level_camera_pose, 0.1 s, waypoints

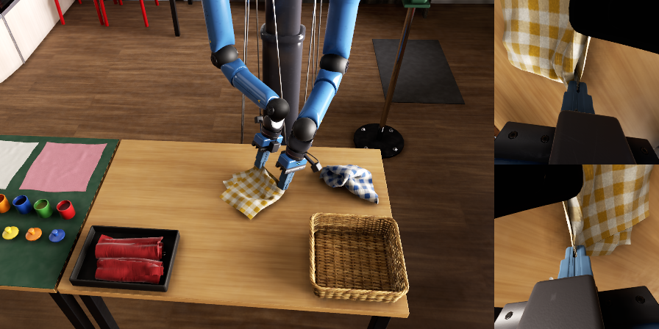R 9 1107 1080, -29 94 -21, -75 -35 -56, 4. L 87 1108 976, -29 94 -21, 75 35 56, 2. Base. Camera 1156, -2 72 70, 100 3 0
R502777520471594479425465444004 L522777494471594479575535556002 B500500500

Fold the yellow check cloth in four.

R507781523475595482424469443000 L526781497475595482576531557006
